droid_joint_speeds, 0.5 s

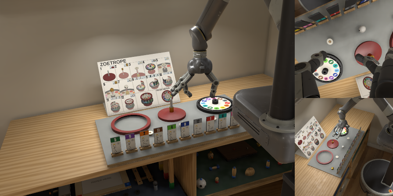R joints -4 40 10 103 -17 49 -71, 572 123 907, -9 4 -100, 28 96 2, 81, tips 0 -61 176, 30 122 160, 0 43 173, -30 124 157. Torso joints 812. Base. Camera -548 529 1414, 91 -13 -40, -17 -98 -7

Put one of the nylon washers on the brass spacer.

[0.14, -0.06, 0.02, 0.35, -0.11, -0.46, -0.23, 0.70, 0.000, 0.031, -0.024, 0.000, 0.000, 0.000, 0.000, -0.029, -0.016, 0.000, 0.000, 0.000, 0.000, 0.000, 0.000, 0.000]
